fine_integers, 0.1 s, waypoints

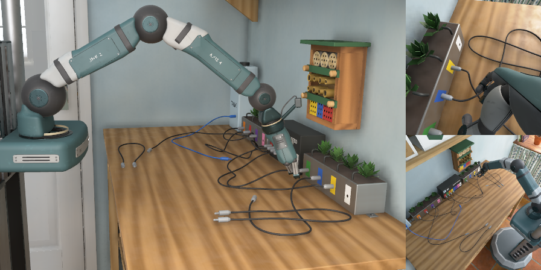R 761 18 84, 48 57 -67, 1 -77 -64, 32, tips 15 14 108, 16 80 109, 6 44 74. Base. Camera 372 -1303 479, 8 97 -22, 100 -8 2
76088,1779,8438,-23742,2047,-6166,3249,1548,1411,10817,1552,7963,10869,644,4356,7418,0,0,0

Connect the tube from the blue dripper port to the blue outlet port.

74970,1557,9127,-23720,2107,-6080,3275,1490,1335,10831,1545,8022,10882,646,4367,7364,49,0,1
